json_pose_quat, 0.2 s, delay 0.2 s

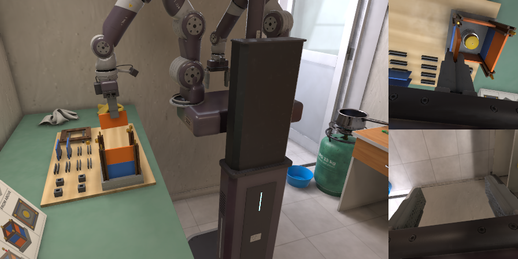R 344 -62 213, 0 0 -100, 0 100 0, 94. L 47 456 231, 0 -5 -100, -100 0 0, 4. Base. Camera -858 496 563, 86 -31 -41, -34 -94 1
{"right": {"position": [0.344, -0.062, 0.213], "rotation": [0.001, 0.000, -1.000, 0.001], "gripper": 0.094}, "left": {"position": [0.047, 0.456, 0.231], "rotation": [0.019, 0.706, -0.708, 0.016], "gripper": 0.004}, "base": [0.000, 0.000, 0.000]}

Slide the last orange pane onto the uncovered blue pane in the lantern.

{"right": {"rotation": [0.000, 0.000, -1.000, 0.000]}, "left": {"position": [0.046, 0.455, 0.220], "rotation": [0.019, 0.705, -0.708, 0.021], "gripper": 0.000}}
